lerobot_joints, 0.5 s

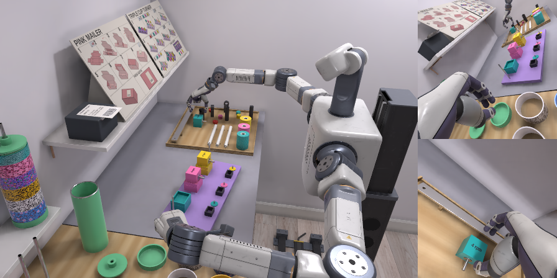R joints 87 69 -87 72 87 -53 3, 634 -526 98, 0 0 -100, 100 1 0, 60, tips 15 9 124, 24 84 125, 6 84 125, -10 40 66, -22 39 60. L joints 37 87 -31 90 138 -68 -66, 489 424 172, 17 -29 -94, -47 81 -34, 5, tips 15 -37 124, 24 -57 125, 6 -56 126, -10 -40 66, -22 -39 60. Torso joints 579. Base. Camera 290 1060 861, 15 -85 -50, -98 -18 1
{"right_j1.pos": 87.1, "right_j2.pos": 69.4, "right_j3.pos": -87.0, "right_j4.pos": 72.1, "right_j5.pos": 87.1, "right_j6.pos": -52.6, "right_j7.pos": 3.0, "right_grip.pos": 62, "right_thumb_x.pos": 14.9, "right_thumb_y.pos": 9.3, "right_thumb_z.pos": 124.3, "right_index_x.pos": 24.0, "right_index_y.pos": 83.7, "right_index_z.pos": 125.1, "right_middle_x.pos": 6.1, "right_middle_y.pos": 84.1, "right_middle_z.pos": 125.1, "right_ring_x.pos": -9.7, "right_ring_y.pos": 39.8, "right_ring_z.pos": 66.0, "right_little_x.pos": -21.6, "right_little_y.pos": 39.4, "right_little_z.pos": 59.5, "left_j1.pos": 37.2, "left_j2.pos": 86.8, "left_j3.pos": -31.1, "left_j4.pos": 90.2, "left_j5.pos": 137.8, "left_j6.pos": -67.6, "left_j7.pos": -66.1, "left_grip.pos": 5, "left_thumb_x.pos": 14.7, "left_thumb_y.pos": -36.8, "left_thumb_z.pos": 124.2, "left_index_x.pos": 23.7, "left_index_y.pos": -56.7, "left_index_z.pos": 125.4, "left_middle_x.pos": 6.4, "left_middle_y.pos": -56.1, "left_middle_z.pos": 125.7, "left_ring_x.pos": -9.7, "left_ring_y.pos": -40.5, "left_ring_z.pos": 66.2, "left_little_x.pos": -21.6, "left_little_y.pos": -39.2, "left_little_z.pos": 59.9, "t1.pos": 578.9, "forward.pos": 0.0, "left.pos": 0.0, "turn_left.pos": 0.0}

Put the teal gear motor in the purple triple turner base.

{"right_j1.pos": 83.3, "right_j2.pos": 69.2, "right_j3.pos": -87.6, "right_j4.pos": 72.2, "right_j5.pos": 86.3, "right_j6.pos": -48.4, "right_j7.pos": 4.2, "right_grip.pos": 58, "right_thumb_x.pos": 15.0, "right_thumb_y.pos": 11.2, "right_thumb_z.pos": 124.3, "right_index_x.pos": 23.8, "right_index_y.pos": 82.0, "right_index_z.pos": 125.1, "right_middle_x.pos": 6.1, "right_middle_y.pos": 81.6, "right_middle_z.pos": 125.1, "right_ring_x.pos": -9.7, "right_ring_y.pos": 40.4, "right_ring_z.pos": 66.3, "right_little_x.pos": -21.2, "right_little_y.pos": 39.4, "right_little_z.pos": 58.9, "left_j1.pos": 37.2, "left_j2.pos": 86.8, "left_j3.pos": -31.1, "left_j4.pos": 90.2, "left_j5.pos": 137.8, "left_j6.pos": -67.6, "left_j7.pos": -66.1, "left_grip.pos": 5, "left_thumb_x.pos": 14.6, "left_thumb_y.pos": -36.8, "left_thumb_z.pos": 124.2, "left_index_x.pos": 23.7, "left_index_y.pos": -56.8, "left_index_z.pos": 125.4, "left_middle_x.pos": 5.9, "left_middle_y.pos": -56.3, "left_middle_z.pos": 125.5, "left_ring_x.pos": -9.7, "left_ring_y.pos": -40.8, "left_ring_z.pos": 66.3, "left_little_x.pos": -21.4, "left_little_y.pos": -39.3, "left_little_z.pos": 60.0, "t1.pos": 578.9, "forward.pos": 0.0, "left.pos": 0.0, "turn_left.pos": 0.0}
